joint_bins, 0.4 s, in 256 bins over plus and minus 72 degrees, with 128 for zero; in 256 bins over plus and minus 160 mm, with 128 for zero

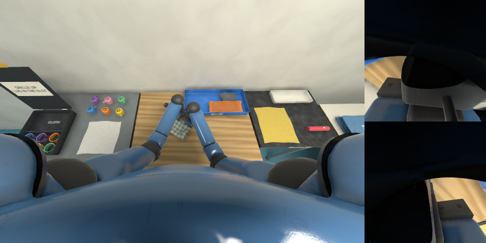R joints -22 10 91 0 -101 -35, 466 -62 833, 0 0 -100, 84 -54 0, 3. L joints -24 20 78 0 -97 -99, 519 23 837, 1 0 -100, -84 54 -1, 4. Torso joints 721. Base. Head 0 63. Camera 94 0 1627, 45 0 -89, 0 -100 0

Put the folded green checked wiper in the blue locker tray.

125 124 143 126 122 131 0 128 124 144 127 119 128 3 128 128 128 128 128 128
